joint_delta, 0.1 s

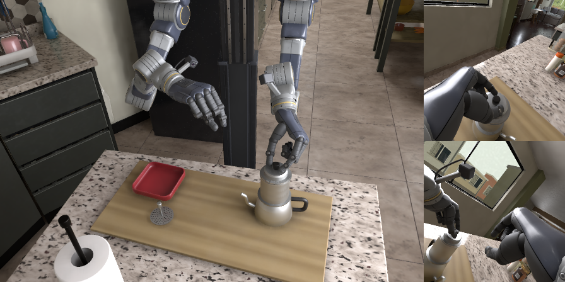R joints 19 52 -35 88 65 -57 -23, 606 5 290, 39 51 -77, 46 61 64, 11, tips 15 28 125, 15 64 126, 6 44 74, -10 40 66, -21 39 60. L joints -10 33 0 99 -16 -78 74, 631 147 191, 57 -43 -70, -60 -80 0, 11, tips 15 -29 124, 15 -66 126, 6 -44 74, -10 -40 66, -21 -39 60. Torso joints 672. Base. Camera 1300 111 795, -77 -14 -62, -13 99 -6

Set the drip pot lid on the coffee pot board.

Ri500500500m500500500r500500500l500500500 L500500500500500500500494t500496500i500505500m500500500r500500499l500500500 B500500500
